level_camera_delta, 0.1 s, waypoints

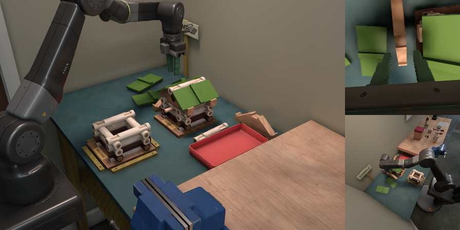R -2 590 1284, 2 100 -4, 54 -5 -84, 34. Base. Camera 743, -1 52 85, 100 1 0

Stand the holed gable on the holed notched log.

R512559515500500499500 B500500500
